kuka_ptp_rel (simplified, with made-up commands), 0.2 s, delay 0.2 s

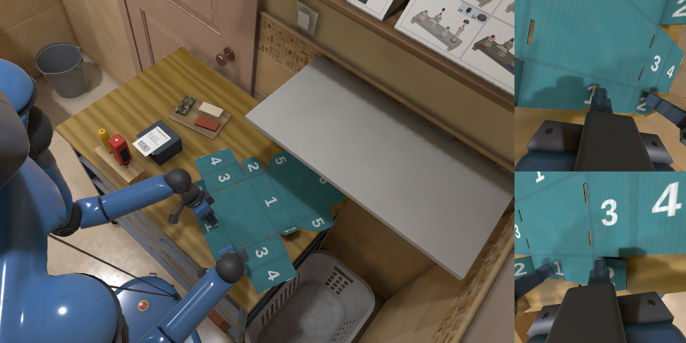R joints -19 -8 104 15 -74 19, 428 -34 34, 27 36 -89, 4 -93 -37, 0. L joints -6 -12 108 19 -76 11, 423 110 35, 30 -35 -89, 4 -93 37, 0. Torso joints 775. Base. Camera 212 -401 1241, 31 43 -85, 87 -49 7

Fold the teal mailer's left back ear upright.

R: PTP_REL {A1 0.32, A2 5.30, A3 -5.34, A4 -0.95, A5 1.45, A6 -0.35}
R: GRIP(0.5)
L: PTP_REL {A1 5.62, A2 3.44, A3 -1.96, A4 1.43, A5 -1.60, A6 -5.04}
L: GRIP(0.5)
